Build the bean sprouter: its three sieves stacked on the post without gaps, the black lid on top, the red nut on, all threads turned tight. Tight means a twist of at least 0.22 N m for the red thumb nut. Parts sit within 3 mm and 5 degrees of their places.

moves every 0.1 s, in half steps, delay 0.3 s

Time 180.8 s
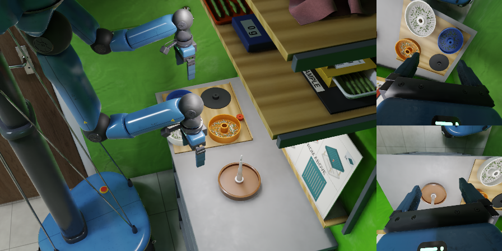C547 R492764458500600500456500590094e416729460 L485750552500600500456500590094e408714555

hold
B500499496
B501495486
B503491472
B504486458
B505482447
B505479438
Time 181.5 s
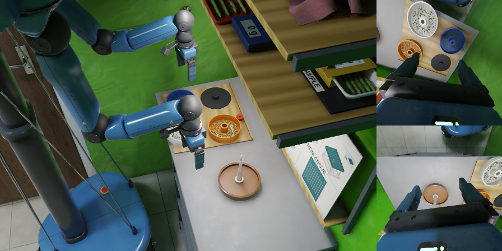C547 R491763451500600500460501592094e416729456 L488750546500600500460500592094e412714552

B505478432
B505477428
B505476428
L496498501 B505477430
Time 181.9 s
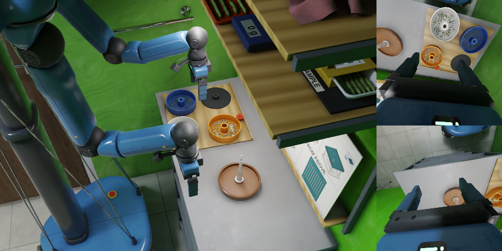C547 R486764421500600500478500597094e412729440 L501751515500600500478500598094e426714535

B505479435
B505481442
B504484452
B503489464
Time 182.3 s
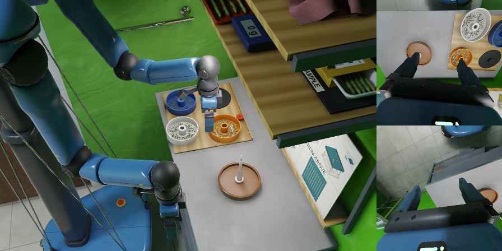C547 R472764387500600500499500600094e405729422 L506750476500600500499500600094e438714512

B502493477
hold
hold
hold
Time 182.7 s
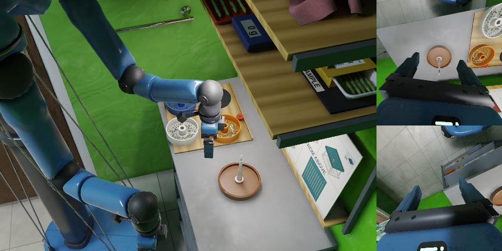C547 R462764370500600500511500599094e399729414 L506750455500600501511499599094e443714499

hold
hold
hold
hold
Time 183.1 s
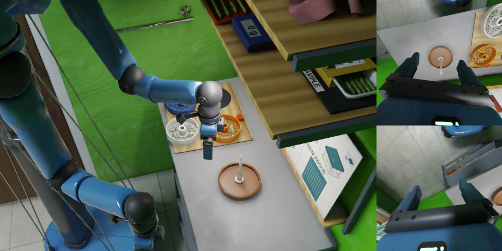C547 R462763372500600500511500599094e399729414 L506750456500600500511500599094e443714499

hold
hold
hold
R500502500 L500504500
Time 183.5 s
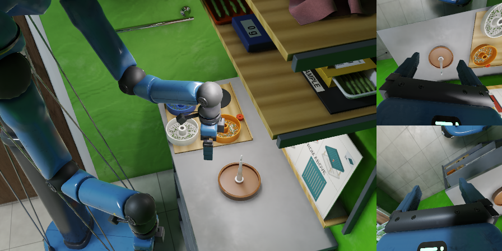C547 R462764371500600500511500599094e399729413 L506750455500600500511500599094e443714498

R500514500e500514500 L500514500e500514500
R500530500e500532500 L500530500e500532500
R500544500e500542500 L500542500e500542500
R500552500e498542501 L500552500e498544501
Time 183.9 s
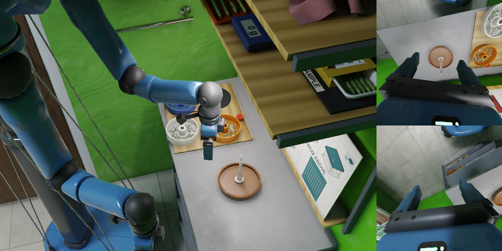C547 R462765371500600500511500599094e399730414 L506752455500600500511500599094e443715499

R500546500e498542501 L500548500e498542501
R500540500e500542500 L498542501e500542500
R500540500e500542500 L500538500e500542500
R498540501e500542500 L500540500e500542500
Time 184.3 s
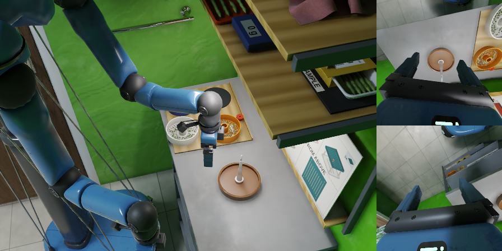C547 R462776371500600500511500599094e398739414 L506763455500600500511500599094e442725499

R498542501e500542500 L500540500e500542500
R500540500e500542500 L500540500e500542500
R500530500e504540499 L500532500e502540499
R500514500e503528497 L500516500e502528499
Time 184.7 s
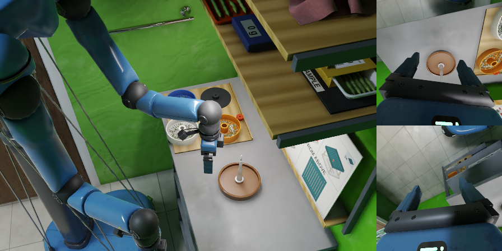C547 R462785371500600500511500599094e398749414 L506772455500600500511500599094e442734499

R500504500
hold
L498500501
hold
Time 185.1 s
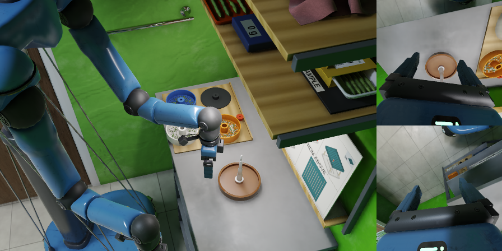C547 R462789371500600500511500599094e399755413 L506776455500600500511500599094e443740498

L500500500500500500460
R504500505499498498500 L500502506499500498500
R508500512501496496500 L501502516501500496500
R516498524499490490500 L504506537499498490500
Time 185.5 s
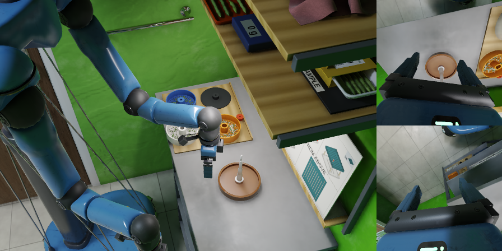C547 R462789371500600500511500599094e399755414 L506776455500600500511500599094e443740499

R527494537499484484500 L507510559498498482500
R533492550499480479500 L507514580498496475500
R538492559501478477500 L508518596497496472500
R541492562502476474500 L510520606496496470500
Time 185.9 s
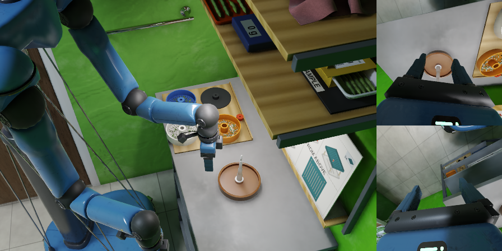C547 R466789376507600500504500600094e396755416 L507777463508600499510500600054e438744504

R542492564502476474500 L512518608498496469500
R543492562505476475500 L511518604500496468500
R543492562506476475500 L511518604500496468500
R542490564506476475500 L510516606500496466500
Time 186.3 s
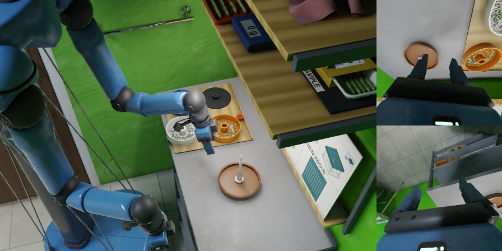C547 R475787390525597503486500599094e391755419 L509781485530595497507501600054e423752517

R540490565507476477500 L510516606500494466500
R540490565509476476500 L510516602498494469500
R540490565511476475500 L511516591499496473500
R540490565511476477500 L515522571501498479500
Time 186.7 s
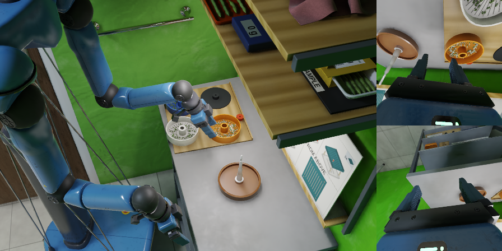C547 R483785402539591512470500595094e388755420 L511784506550587498504500600054e410755525

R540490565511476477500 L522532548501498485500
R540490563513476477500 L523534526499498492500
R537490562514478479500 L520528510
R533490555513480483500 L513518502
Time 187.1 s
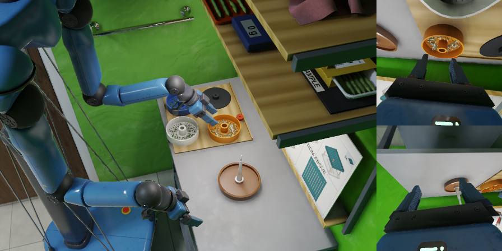C547 R493783418552580529451500587094e388755421 L515790525566575499502500600054e397755527

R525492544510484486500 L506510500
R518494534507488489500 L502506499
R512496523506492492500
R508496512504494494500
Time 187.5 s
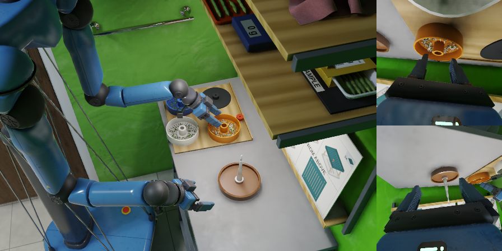C547 R501781430557569544438500579094e390755420 L518795526567575499501500600054e399755527

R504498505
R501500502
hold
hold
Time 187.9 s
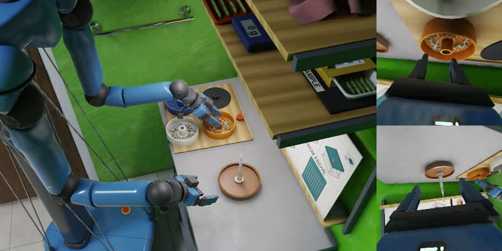C547 R502781434557566549435500576094e391755420 L518795526567575499501500600054e399755527

R500498500 L498498501
L492500507
L483502514
L487512517
L495522518501500497500
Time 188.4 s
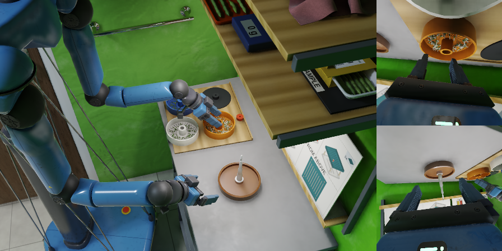C547 R502780434557566549435500576094e391755420 L517795527567575499501500600054e399755527

L508530510
L518534503500500500500
L521528499
L515522501500500500460
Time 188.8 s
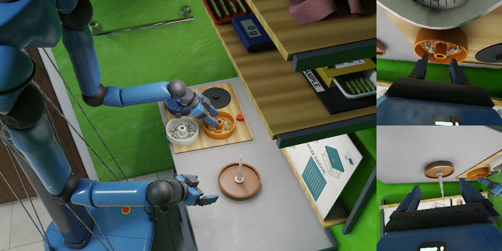C547 R502780434557566549435500576094e391755420 L516799530567574499501500600054e397755527

L509514501500500500460
L504506501500500500460
L502502499500500500460
L500500500500500500465
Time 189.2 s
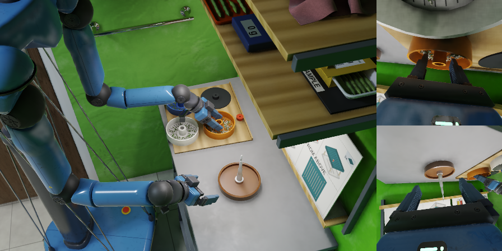C547 R503781434557566549435500576094e391755420 L520804530567574499501500600050e401755527

hold
hold
hold
hold
hold
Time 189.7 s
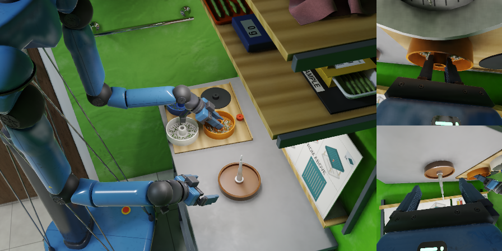C547 R502780434557566549435500576094e391755420 L520805530567574499501500600030e401755527

L500488500
L499476498
L501456491
L505438482500502500500
L508432461500508500500
L513432443500512500500
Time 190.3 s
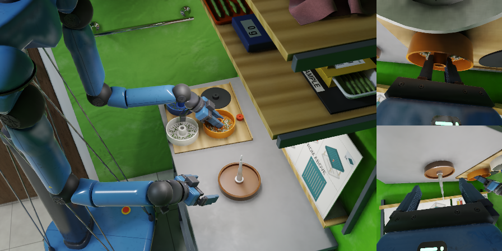C547 R502781434557566549435500576094e391755420 L520801530567574499501500600030e401755527

L517430431500514500500
L518426427500514500500
L517426425500514500500
L517426423499514498500
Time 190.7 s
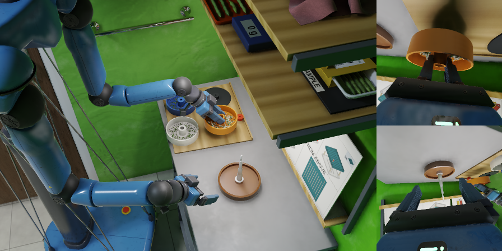C547 R502780434557566549435500576094e391755420 L522786520567574495507500600030e405755527

L517426423499514498500
L517428423500514500500
L518436420498516501500
L520446413498518501500
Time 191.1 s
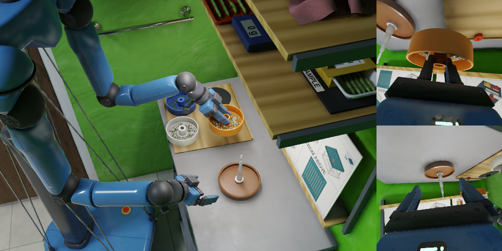C547 R502781434557566549435500576094e391755420 L526770503567574488518500598030e415754524

L521462405500518500500
L522476400500518500500
L521490405500518500500
L518498414499516498500
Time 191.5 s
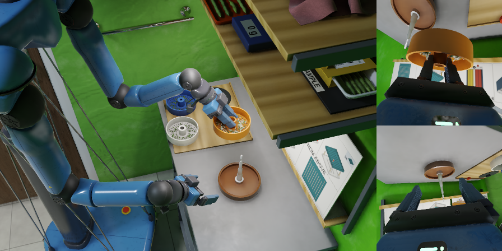C547 R502780434557566549435500576094e391755420 L530757485564574480530500595030e427751518

L513504430499514498500
L509510451498510501500
L506516473498506501500
L503518489
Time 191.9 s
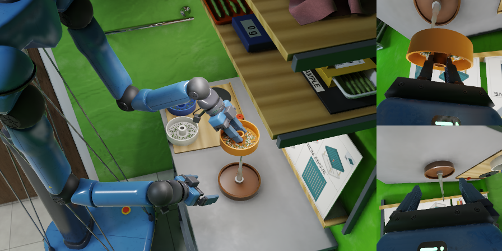C547 R503781434557566549435500576094e391755420 L535755464562574472541499591030e434747511

L499516498
L498508501
hold
L500500500
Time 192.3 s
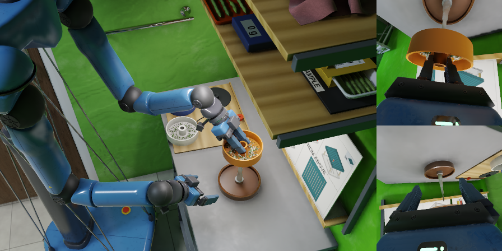C547 R502781434557566549435500576094e391755420 L536759459560574470545500589030e435747510

hold
hold
L500510500
L498522501
L498532501
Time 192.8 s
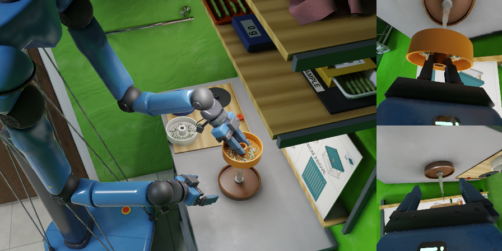C547 R502781434557566549435500576094e391755420 L536760459560574470545500589030e435747510

L498542501
L501556502
L501564502
L500566500
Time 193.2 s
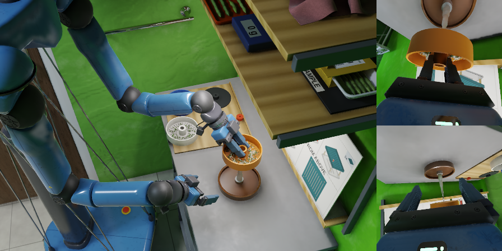C547 R502780434557566549435500576094e391755420 L536765459560574470545500589030e433748511

L498568501
L498564501
L498558501
L498548501
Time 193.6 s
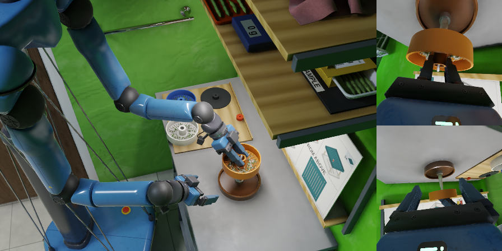C547 R502780434557566549435500576094e391755420 L536780459560574470545500589030e430749513

L500536500
L500530500
L500528500
L498524501
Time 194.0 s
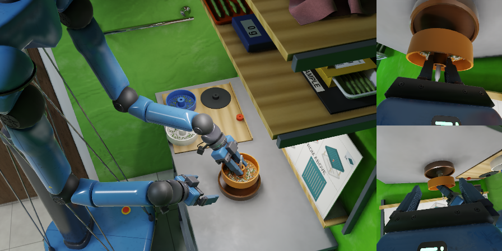C547 R502780434557566549435500576094e391755420 L536792459560574470545500589030e429750513

L498520501
L498514501
L500506500
hold
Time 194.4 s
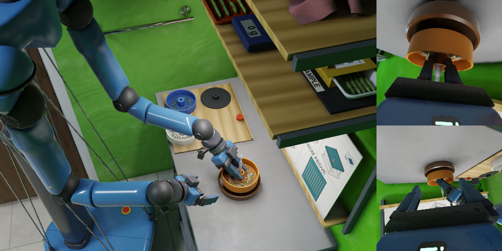C547 R502781434557566549435500576094e391755420 L536798459560574470545500589030e429749513

hold
hold
L500504500500500500524
hold
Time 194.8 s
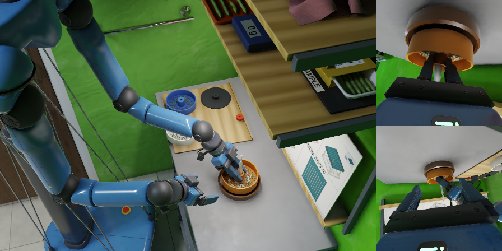C547 R502780434557566549435500576094e391755420 L536799459561574469545500589030e429749513

hold
hold
hold
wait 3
L496494501
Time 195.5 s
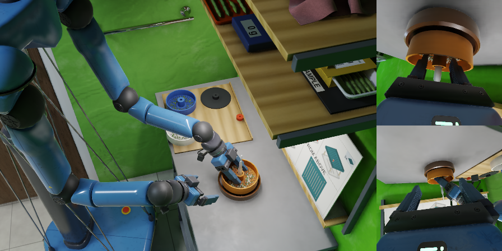C547 R503781434557566549435500576094e391755420 L536800459560574470545500589054e429749513

L491488505
L478476511
L466458518
L455448523
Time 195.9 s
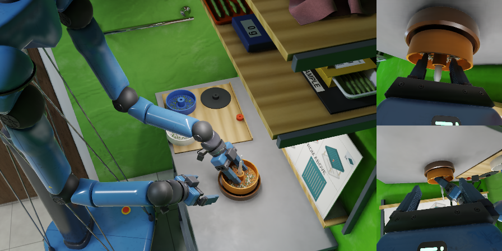C547 R502780434557566549435500576094e391755420 L536799459561573469545500589054e429750513

L445444533
L437454546500496500500
L435474557501490502500
L433492566501486502500
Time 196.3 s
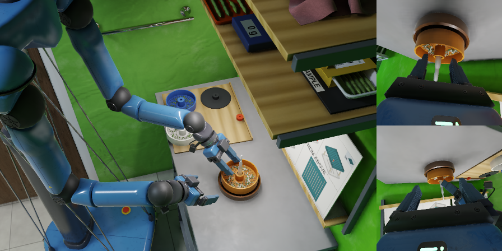C547 R502780434557566549435500576094e391755420 L526788465561574469545500589054e419753518

L431500573502486499500
L430504576502486499500
L430506576500484500500
L429506574500484500500
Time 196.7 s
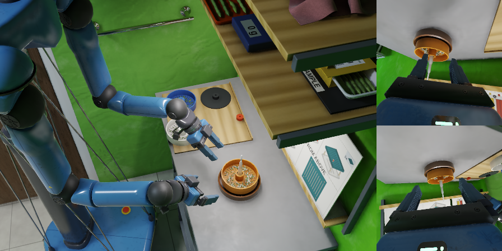C547 R503781434557566549435500576094e391755420 L511785479563574475537500593054e402755526

L429506574500484500500
L430506576500484500500
L430506576500484500500
L431506573500486500500
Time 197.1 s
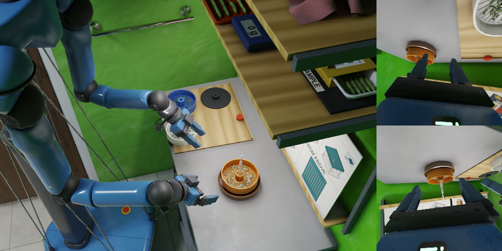C547 R502780434557566549435500576094e391755420 L495786495565574483526500597054e383753534

L431506573500486500500
L438506567502486499500
L451508556502488499500
L469516542501490502500
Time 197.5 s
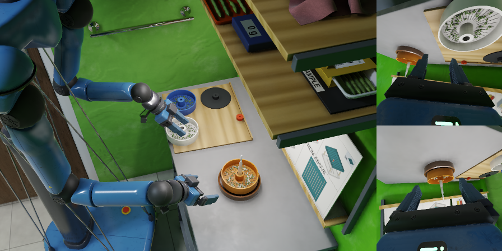C547 R502780434557566549435500576094e391755420 L480787512567574490515501599054e363747536

L488526529501494502500
L503530516500496500500
L511526507
L511518503
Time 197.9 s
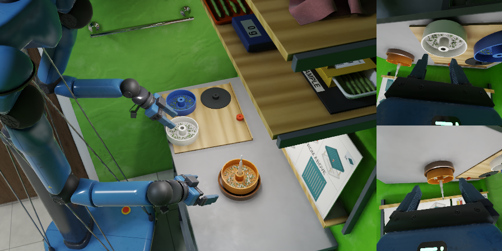C547 R502780434557566549435500576094e391755420 L472791522567574495508500600054e354742531

L506510500
L502504499
hold
hold
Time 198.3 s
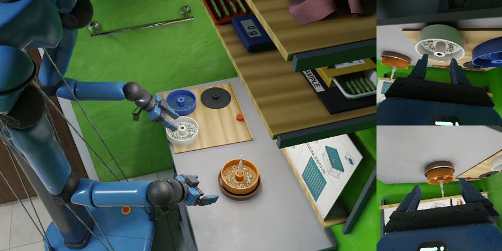C547 R502781434557566549435500576094e391755420 L474795523567574496507500600054e355743530

L506508500
L515518499
L523530501
L527536499
L523532499
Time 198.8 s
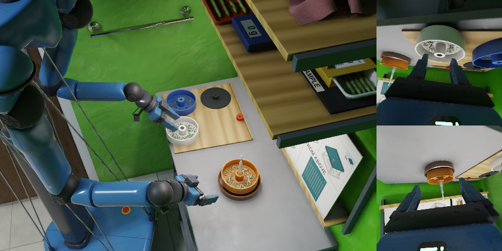C547 R502780434557566549435500576094e391755420 L475796523567574496507500600054e357744530

R500500500 L516524499500500500460
L510514499500500500460
L504506501500500500460
hold
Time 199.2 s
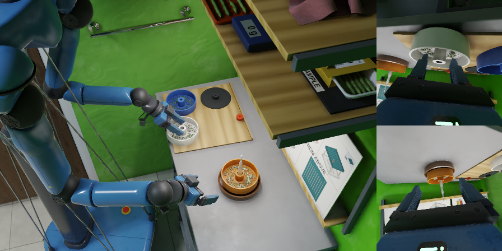C547 R503781434557566549435500576094e391755420 L480803522567574496507500600054e363747530

L500500500500500500460
L500500500500500500469
hold
hold
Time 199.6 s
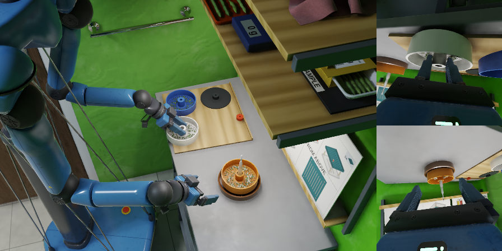C547 R502781434557566549435500576094e391755420 L481805522567574496507500600031e363748530

hold
L500490500
L499476498
L504458494500502500500
L511444488
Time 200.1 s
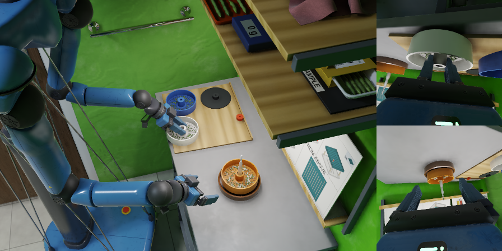C547 R502781434557566549435500576094e391755420 L481804522567574495507500600030e363747530

L526440470500506500500
L539440453500510500500
L549440444500510500500
L553438438500510500500
